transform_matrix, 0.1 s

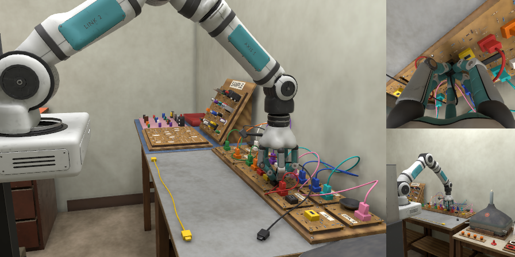R 672 27 48, 2 0 -100, 100 -1 2, 6, tips 0 -11 143, 14 0 141, 5 10 141, -5 10 140, -14 -1 141. Base. Camera 237 -723 373, 24 95 -22, 97 -25 0
matrix: 0.007 1.000 0.023 0.672 1.000 -0.007 -0.002 0.027 -0.002 0.023 -1.000 0.048; gripper: 0.006; thumb: 0.000 -0.011 0.143; index: 0.014 0.000 0.141; middle: 0.005 0.010 0.141; ring: -0.005 0.010 0.140; little: -0.014 -0.001 0.141
base: 0.000 0.000 0.000

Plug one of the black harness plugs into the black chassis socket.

matrix: 0.009 1.000 0.024 0.672 1.000 -0.009 -0.003 0.027 -0.003 0.024 -1.000 0.048; gripper: 0.026; thumb: 0.000 0.018 0.118; index: -0.022 0.007 0.107; middle: -0.013 -0.018 0.108; ring: 0.013 -0.017 0.109; little: 0.022 0.006 0.107
